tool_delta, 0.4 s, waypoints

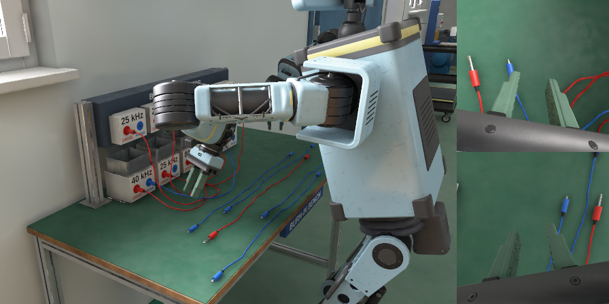R 187 481 1583, 6 87 49, 99 -1 -11, 34. L -107 517 1068, -41 87 -27, -55 1 84, 34. Base. Camera 624, 0 35 94, 100 0 0

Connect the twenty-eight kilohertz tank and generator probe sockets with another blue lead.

R493565602476501544500 L480467552525501456500 B500500500
